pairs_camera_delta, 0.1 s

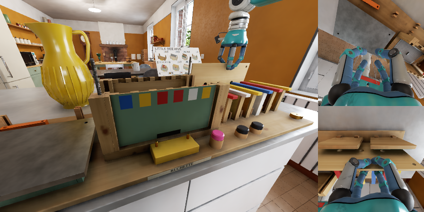R 285 -161 471, 0 91 41, 90 18 -39, 4, tips 0 -8 121, 9 0 123, 0 9 123, -9 0 122. L -258 -119 139, -1 91 41, -7 -41 91, 30, tips 0 22 123, 22 0 123, 0 -22 123, -22 0 123. Base. Head -17 24. Camera 208, 0 -91 -41

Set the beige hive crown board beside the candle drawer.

R: position x=+0 y=-13 z=-6 rotation rx=+0.1 ry=+0.0 rz=+0.2 grip=-4 thumb thumb_x=+0 thumb_y=+31 thumb_z=-28 index index_x=-43 index_y=+0 index_z=-50 middle middle_x=+0 middle_y=-43 middle_z=-50 ring ring_x=+41 ring_y=+0 ring_z=-47 | L: position x=+0 y=+0 z=+0 grip=+1 thumb thumb_x=+0 thumb_y=+1 thumb_z=+0 index index_x=+0 index_y=+0 index_z=+0 middle middle_x=+0 middle_y=+0 middle_z=+0 ring ring_x=+0 ring_y=+0 ring_z=+0 | base forward=+0 left=+0 turn_left=+0.0 | head pan=+0.1 tilt=+0.0
